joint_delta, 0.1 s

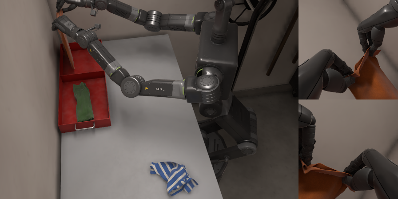R joints 77 10 -28 52 29 -31 5, 813 -141 353, 77 19 -62, 60 15 79, 0, tips 15 40 125, 21 51 126, 5 49 126, -13 47 121, -28 48 110. L joints 78 0 -41 51 29 -26 14, 778 -41 334, 71 -35 -61, -55 27 -79, 0, tips 17 -40 124, 21 -53 126, 4 -47 125, -12 -47 121, -28 -49 109. Torso joints 295. Base. Camera 121 1025 1234, 11 -61 -79, -98 -19 0

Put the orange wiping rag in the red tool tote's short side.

R500502501501501500499500t506543474i496475487m500487493l500500500 L499502500502499497500500t504460476i498527486m501512493r500500500l500499500 B500500500
